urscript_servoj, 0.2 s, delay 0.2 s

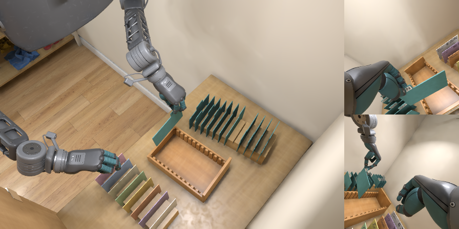R joints -41 18 5 127 77 -41 -69, 331 -177 300, 36 35 -87, 61 61 50, 10, tips 15 34 124, 24 59 125, 6 59 126, -10 40 66. L joints -28 12 -35 130 -36 -71 42, 313 108 268, 5 8 -100, -99 -10 -6, 0, tips 15 -40 124, 23 -53 126, 7 -53 125, -10 -42 56. Torso joints 749. Base. Camera 693 -222 1063, -40 33 -86, 71 70 -7
servoj([-0.7166, 0.3202, 0.0933, 2.2198, 1.3368, -0.7178, -1.1987]) # right
rq_move(230) # right
set_thumb([0.015, 0.034, 0.124]) # right
set_index([0.024, 0.059, 0.125]) # right
set_middle([0.006, 0.059, 0.126]) # right
set_ring([-0.010, 0.040, 0.066]) # right
servoj([-0.4924, 0.2131, -0.6033, 2.2629, -0.6313, -1.2444, 0.7260]) # left
rq_move(255) # left
set_thumb([0.015, -0.040, 0.124]) # left
set_index([0.023, -0.053, 0.126]) # left
set_middle([0.007, -0.053, 0.125]) # left
set_ring([-0.010, -0.042, 0.056]) # left
set_torso([0.749])
set_base([0.000, 0.000, 0.0000])

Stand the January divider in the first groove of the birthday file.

servoj([-0.7170, 0.3202, 0.0936, 2.2223, 1.3352, -0.7183, -1.1960]) # right
set_thumb([0.015, 0.035, 0.124]) # right
set_middle([0.006, 0.058, 0.125]) # right
set_ring([-0.010, 0.040, 0.067]) # right
servoj([-0.4836, 0.2242, -0.7083, 2.2286, -0.7100, -1.2735, 0.8210]) # left
set_thumb([0.016, -0.050, 0.120]) # left
set_index([0.022, -0.047, 0.123]) # left
set_middle([0.006, -0.050, 0.123]) # left
set_ring([-0.010, -0.042, 0.057]) # left
set_base([0.000, 0.000, -0.0001])
